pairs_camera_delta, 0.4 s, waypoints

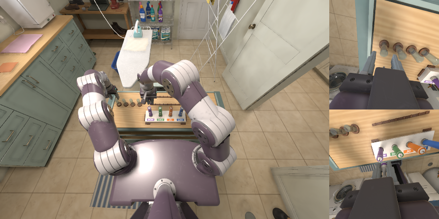R -94 -50 737, 0 50 87, 100 0 0, 18. L -412 -98 905, 0 50 87, 100 0 0, 46. Base. Head 0 60. Camera 858, 0 -50 -87

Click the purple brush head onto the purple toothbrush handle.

R: position x=-20 y=+12 z=+14 rotation rx=+0.0 ry=-0.7 rz=+0.4 grip=-8 | L: position x=+1 y=+0 z=+0 rotation rx=+0.2 ry=-0.5 rz=+0.3 | base forward=+0 left=-1 turn_left=+0.0
